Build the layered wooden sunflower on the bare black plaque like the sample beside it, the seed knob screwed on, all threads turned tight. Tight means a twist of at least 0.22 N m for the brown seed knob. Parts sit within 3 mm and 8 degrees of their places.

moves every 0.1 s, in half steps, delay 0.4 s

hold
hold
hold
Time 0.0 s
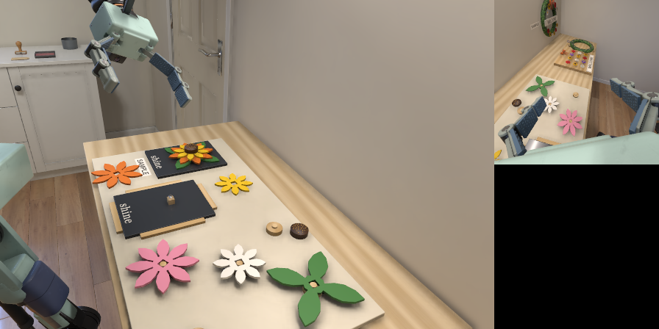C530 R461553390547551428438461432138e387465383

Re509500494
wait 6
B502497500
B504492500
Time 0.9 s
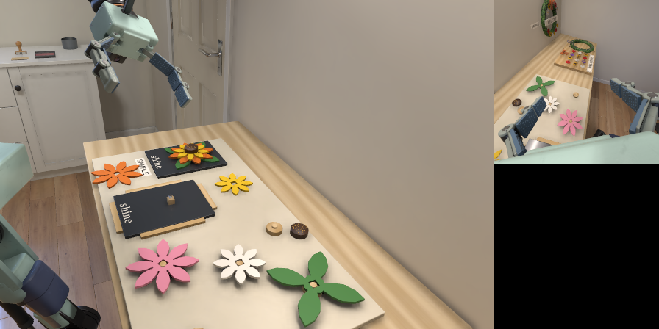C530 R461553390547551428438461432138e388465382

B507487500
B509482500
B512477500
B514472500
B516470499
B517467499
B518465500
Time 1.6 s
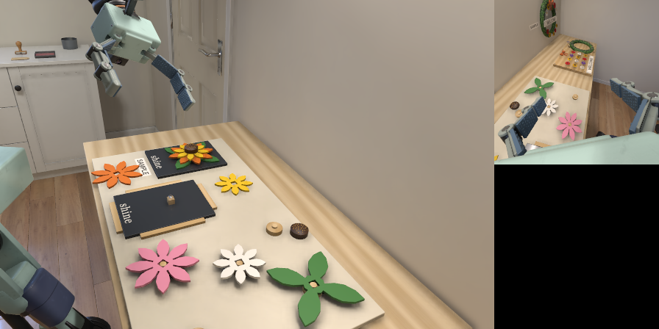C530 R464553385547551428438461432138e391465377

B519464500
B520464500
B519463499
B518464499
B517467500
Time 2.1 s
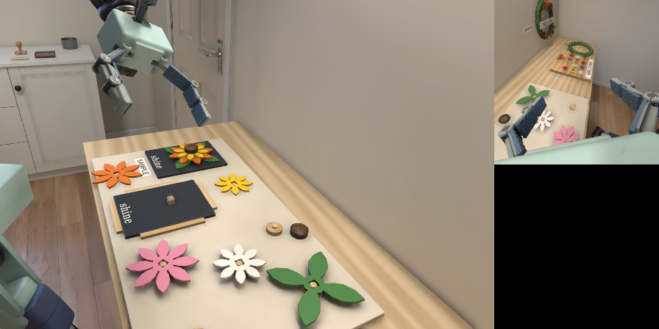C530 R473553368547551428438461432138e400465360

B517469500
B515472500
B513476500
B510480500
B508485500
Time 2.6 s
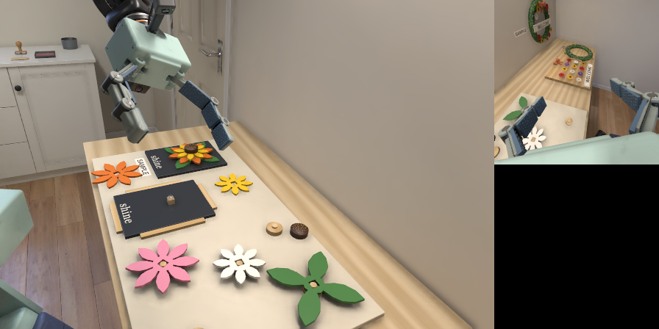C530 R483553348547551428438461432138e410465341

B505490500
B502496500
hold
hold
hold
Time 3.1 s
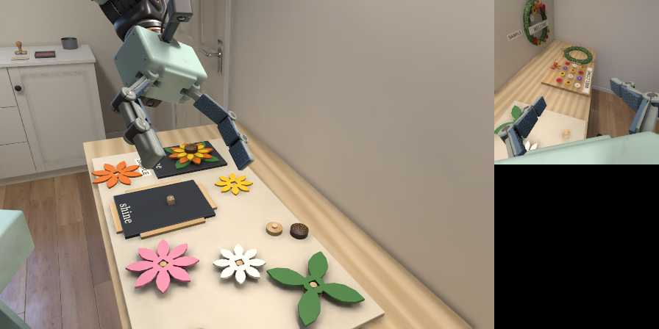C530 R490553336547551428438461432138e417465329

hold
R510508510502494500497
R523518521506488503489
R539530532509480506500
R551538542511474506486
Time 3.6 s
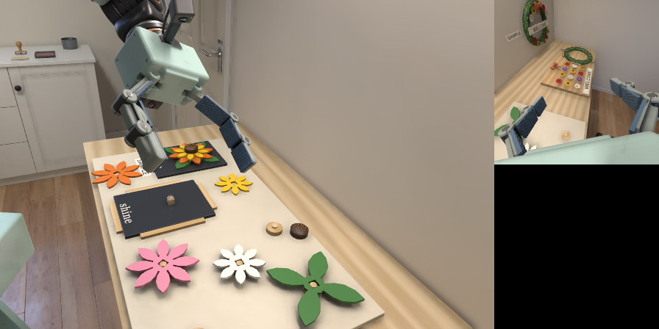C530 R490553335547551428438461432138e417465328

R558544550513470509500
R565550555515464509487
R567554554515464509500
R566556551515464509486
R568560550517462509500
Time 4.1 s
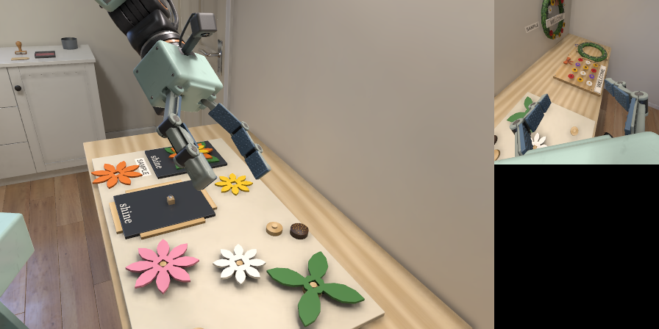C530 R499560343555558440452464420118e420466329

R563562545517462507485
R562566540517460507500
R558570536517460509485
R553574533519458510500
R544576527519458510486
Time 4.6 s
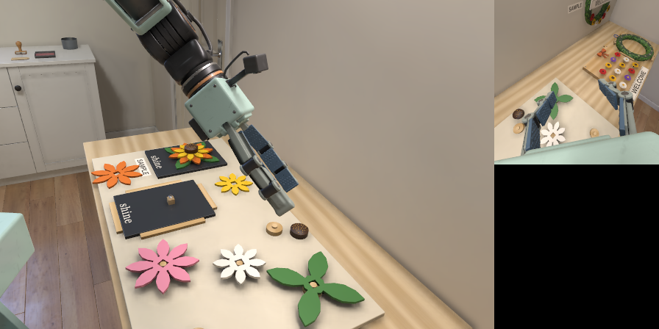C530 R517576357565569468483473405097e428468330

R532580524517460509500
R523578521515464509490
R515576519513468509500
R513570517511474508497
R515562517509480506500
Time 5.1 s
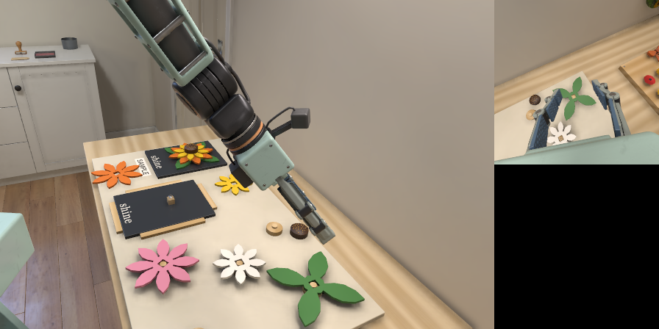C530 R532595366563577504520488403069e441473330

R517556518507486503500
R518540514
R512526510
R505514507
hold
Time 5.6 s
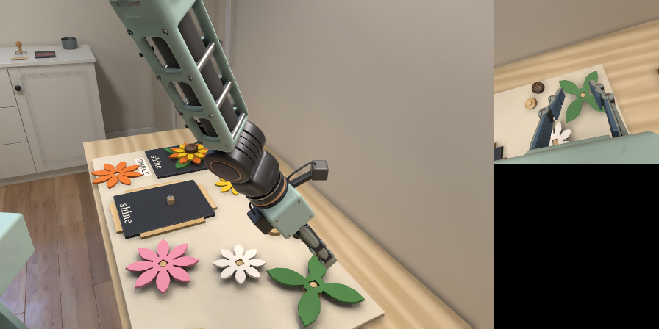C530 R536614371554580525544499410061e461485320

hold
hold
R501514494
R500530490
R501548486502500498500
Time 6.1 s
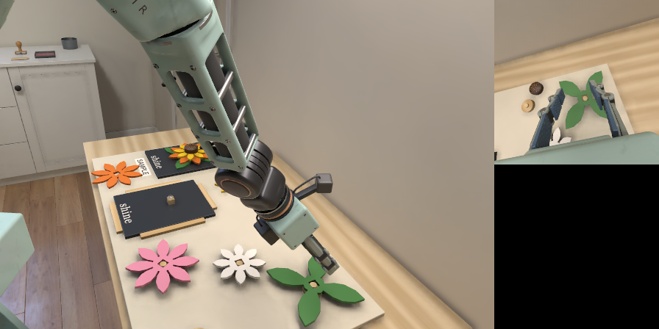C530 R538619373554580527545500411061e467491317

R501556486
R500548488
R499532496
R498516500
R500508500
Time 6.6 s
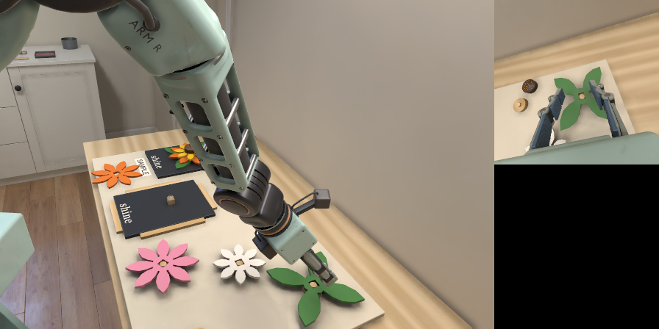C530 R538627371554579527545500411061e472496313

hold
R500500500
hold
R500500500500500500475
hold
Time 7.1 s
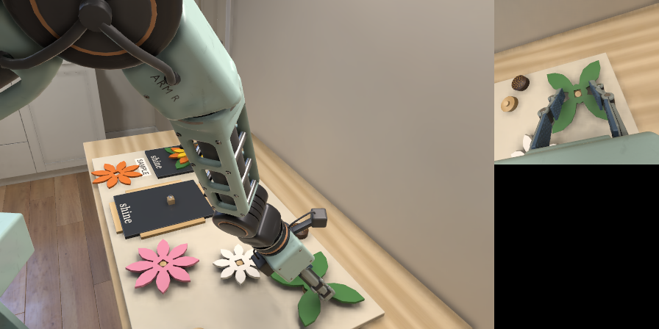C530 R539633370555579528545500411061e477504310

hold
hold
R500502500
hold
hold
hold
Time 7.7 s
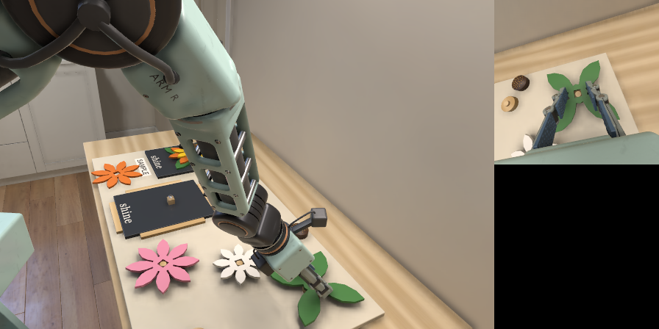C530 R538633370555579528545500411045e477504310

R500486500
R495466503
R481446517
R462440529
R438454547
R423476561
